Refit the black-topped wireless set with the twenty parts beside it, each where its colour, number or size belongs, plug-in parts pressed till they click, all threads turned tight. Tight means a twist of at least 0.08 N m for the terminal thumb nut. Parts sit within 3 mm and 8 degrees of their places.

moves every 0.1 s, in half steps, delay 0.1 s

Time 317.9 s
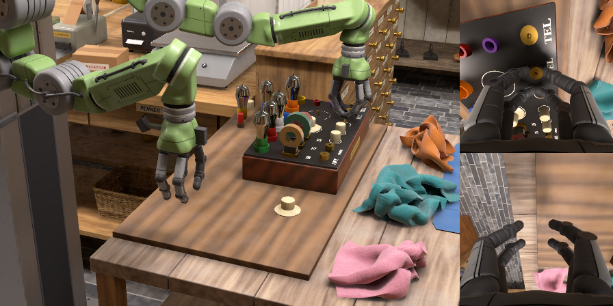C525 R479663567500600500537500593040t518472646i518528646m482528646r482472646e417625606 L579674694497600494585499448016t519515646i518483647m482494646r482506646e504618705

Lt500495498i500508498m500507497r500493497
Lt500501500i500501500m500501500r500499500
Li500499500m500499500r500501500
Lt500502500i500499500m500498500r500502500
Lt500502500i500498500
Lt500503500i500498500m500497500r500503500
Lt500508500i500491499m500487500r500513500
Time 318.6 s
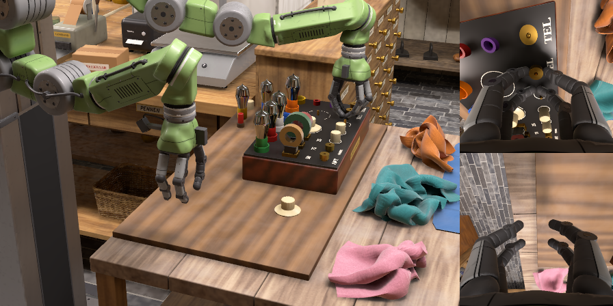C525 R479663567500600500537500593040t518472646i518528646m482528646r482472646e417625606 L579675694497600494585499448021t519518647i518481647m482492646r482508646e504618705

Lt500506500i500492500m500486501r500515501
Lt500503500i500495500
Li500501500m500494500
L500494500500486500500m500497500r500503500
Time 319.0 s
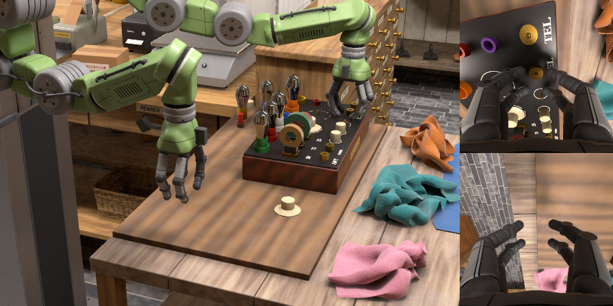C525 R479663567500600500537500593040t518472646i518528646m482528646r482472646e417625606 L579675694497600494585499448034t519524647i518474647m482479647r482521647e504618705

L502490498500460502500
L506490498500430502500
L508494496500406500500
L512498499500392500500
